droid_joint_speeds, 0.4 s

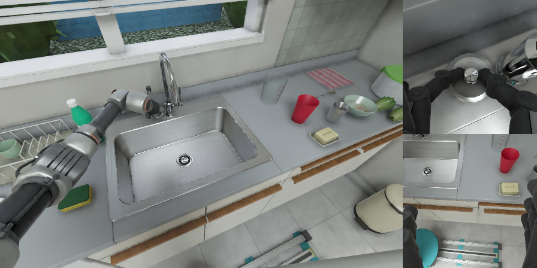R joints 109 128 -70 110 -56 84 -123, 280 -559 624, 73 32 -61, 40 -91 0, 126, tips 0 -75 145, 23 74 147, 0 74 147, -23 74 147. L joints 58 13 -45 44 -147 49 -78, 849 154 211, 67 -9 -74, -17 -98 -3, 14, tips 0 18 144, 23 -86 142, 0 -13 146, -23 -85 142. Torso joints 818. Base. Head -6 48. Camera 129 -9 806, 66 -7 -75, -11 -99 0

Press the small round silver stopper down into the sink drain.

[0.00, 0.00, 0.00, 0.00, 0.00, 0.00, 0.00, 0.00, 0.000, 0.000, 0.000, 0.000, 0.000, 0.000, 0.000, 0.000, 0.000, 0.000, 0.000, 0.000, -0.22, 0.31, -0.13, 0.93, -0.05, 0.33, 0.33, 1.00, 0.000, 0.000, 0.000, 0.000, 0.000, 0.000, 0.000, 0.000, 0.000, 0.000, 0.003, 0.002, 0.000, 0.000, 0.000, 0.000, 0.00, 0.00]
